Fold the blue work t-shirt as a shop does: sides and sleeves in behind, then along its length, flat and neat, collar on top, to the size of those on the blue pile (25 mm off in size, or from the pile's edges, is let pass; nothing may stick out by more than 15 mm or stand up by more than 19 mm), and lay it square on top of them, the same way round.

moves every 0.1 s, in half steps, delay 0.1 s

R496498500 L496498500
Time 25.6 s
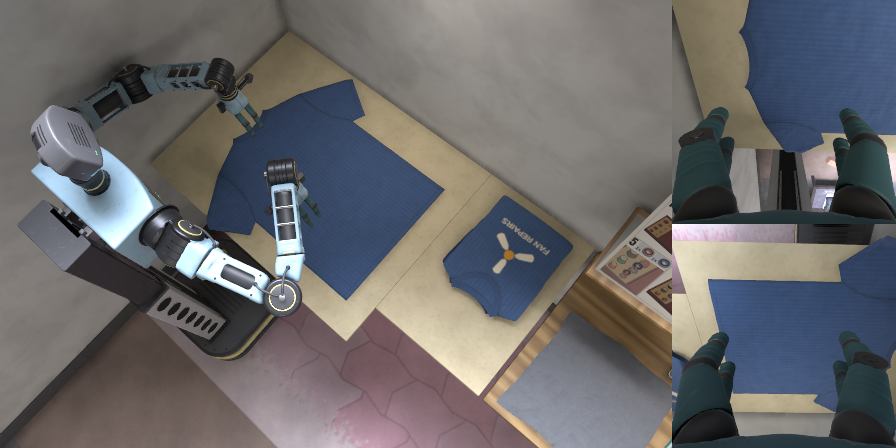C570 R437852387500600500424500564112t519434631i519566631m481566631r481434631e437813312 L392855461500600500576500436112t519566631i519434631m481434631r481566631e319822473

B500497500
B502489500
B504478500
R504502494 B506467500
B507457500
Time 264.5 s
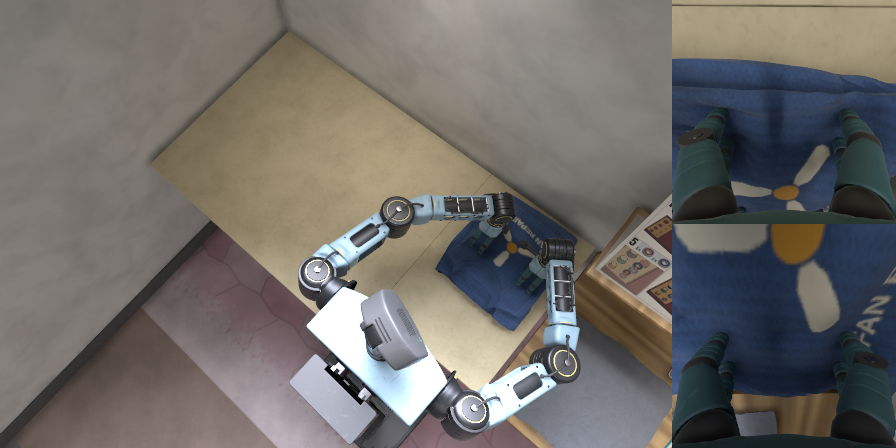C570 R614913350500600500567500574112t519434631i519566631m481566630r481434632e600851275 L581913382500600500567500574112t518566632i519434631m481434631r481566631e506844371

R492460496508500494500m500501500 L494460498504500496500t501501499
R488456490508500494500 L490452496504500496500i500500501m500499500
R484456486508500494500t500499500m500500501r500499499e518482470 L486442494504500496500i500499500
R478456478508500492500 L482436490504500496500r500499500
R472460468508500492500i500499500 L478430488504500496500t499500500e470460530
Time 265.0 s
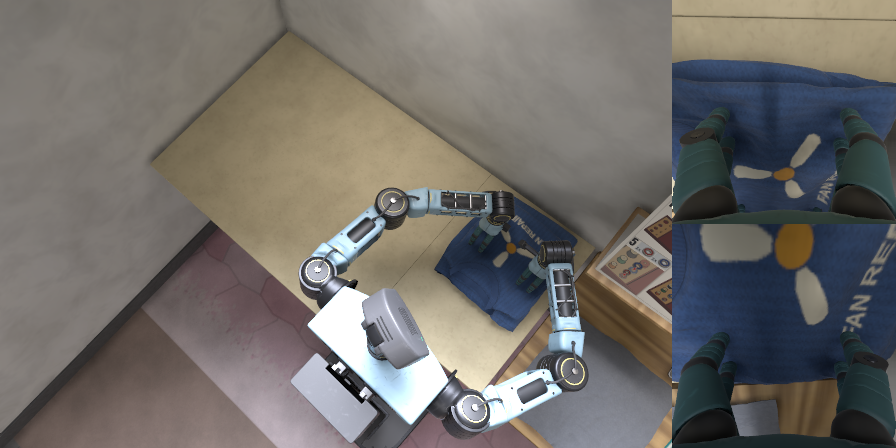C570 R613906349505600505567493574112t519435631i519567631m481567631r481436631e603849270 L580905382503600503567496574112t519566631i519435631m481434631r481567631e503840376

R466464460510500492500r500499500 L472422486506498496500
R458466452510498492500r500499500 L466416484506498494500
R453466446510498492500 L462412480506500494500
R451466444508498492500 L458410478506500494500
R455464448508500494500 L456410478506500496500
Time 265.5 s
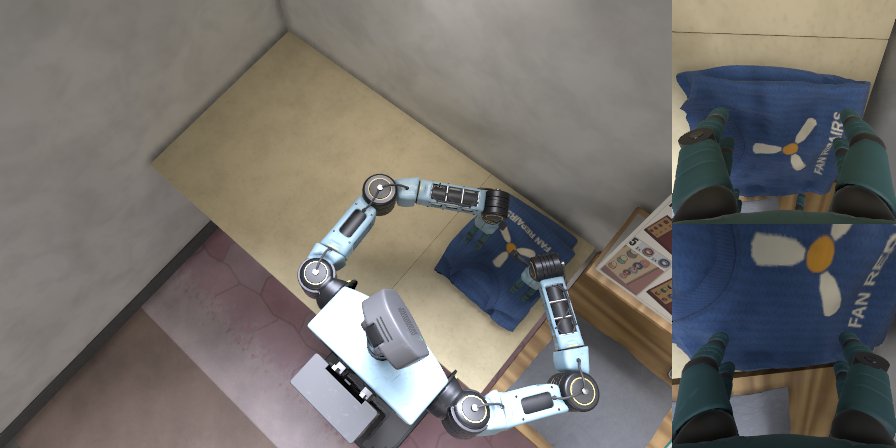C570 R606899341511599513565483574112t519434631i519565631m481566631r481434631e607847259 L575890379507600507566490574112t518566631i519434631m481434631r481566631e495832383

R460462456506500494500 L458412480506500496500
R468458462506500496500 L462416482504500496500
R472456468504500496500 L466422486504500496500
R476452470504500496500 L468426488
R478448474504500496500 L470432490504500498500e480466506
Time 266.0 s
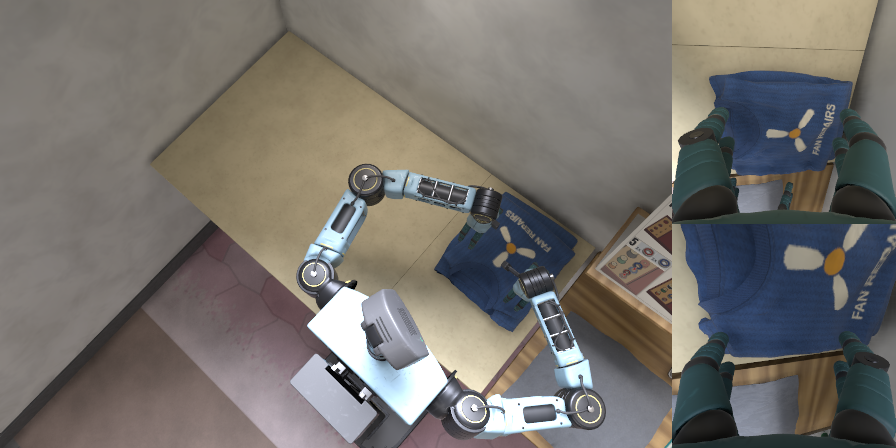C570 R599891333515597517565478573112t519434631i519565631m481566631r481434631e608845250 L567873376510599511566485574112t518566631i519434631m481434631r481566631e488825387

R480444476504500496500 L472434490504500498500e482466504
R482442476 L472436492504498498500e480468504
R482440478502500496500 L474438490504498498500e484472502
R484438480502500496500 L474440492504498496500e484474502
R488436482 L476444494504500496500
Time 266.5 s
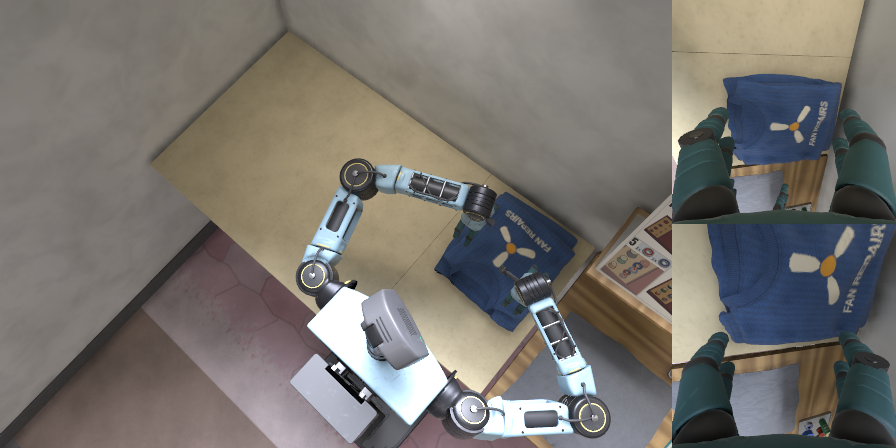C570 R596880329517597520564474572112t519434631i519565631m481566631r481434631e609841246 L562860374512598514565482574112t518566631i519434631m481434631r481566631e484818389

R492434486502498498500 L476446494
R494442490 L480454496502500498500
R496460494
L492484498
hold
